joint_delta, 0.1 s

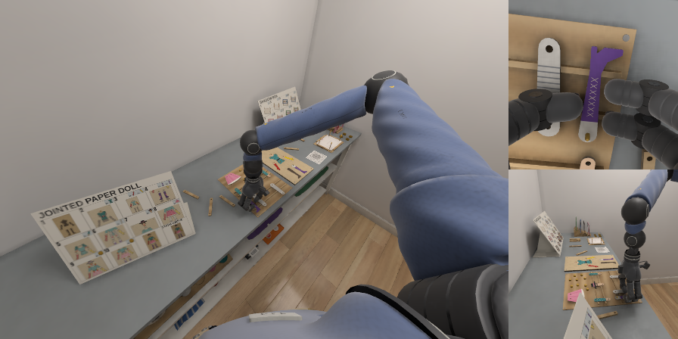R joints 95 33 -116 118 -68 -7 50, 619 -129 19, 0 0 -100, -55 84 0, 16, tips 0 -20 159, 15 18 160, -15 19 160. Torso joints 713. Base. Camera 137 -24 729, 70 -16 -69, -22 -97 0

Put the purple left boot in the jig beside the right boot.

R496499499498502496498499i500500500m500499500 B500500500
